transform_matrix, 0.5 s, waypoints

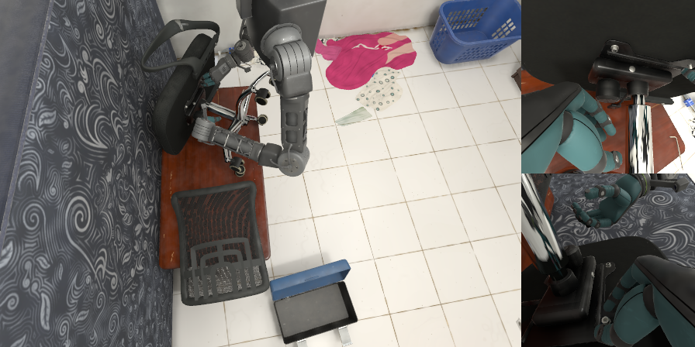R 277 -95 688, 72 -33 -61, 59 75 29, 10, tips 15 29 124, 15 65 126, 7 43 74, -10 40 66. L 287 93 666, -69 -38 -62, -73 42 55, 22, tips 15 -29 124, 21 -66 126, 4 -66 125, -12 -66 122. Base. Camera 322 795 1839, -12 -32 -94, -95 32 1
right matrix: -0.366 0.592 0.718 0.277 0.567 0.754 -0.332 -0.095 -0.738 0.286 -0.612 0.688; gripper: 0.010; thumb: 0.015 0.029 0.124; index: 0.015 0.065 0.126; middle: 0.007 0.043 0.074; ring: -0.010 0.040 0.066
left matrix: -0.053 -0.725 -0.686 0.287 -0.825 0.419 -0.379 0.093 0.562 0.546 -0.621 0.666; gripper: 0.022; thumb: 0.015 -0.029 0.124; index: 0.021 -0.066 0.126; middle: 0.004 -0.066 0.125; ring: -0.012 -0.066 0.122
base: 0.000 0.000 0.000

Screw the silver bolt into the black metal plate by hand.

right matrix: -0.742 0.574 0.348 0.282 0.113 0.617 -0.779 -0.095 -0.661 -0.538 -0.522 0.687; index: 0.015 0.064 0.126; middle: 0.006 0.044 0.073; ring: -0.010 0.040 0.065
left matrix: -0.054 -0.726 -0.686 0.288 -0.826 0.418 -0.378 0.093 0.561 0.546 -0.622 0.667; thumb: 0.015 -0.028 0.124; middle: 0.004 -0.066 0.124
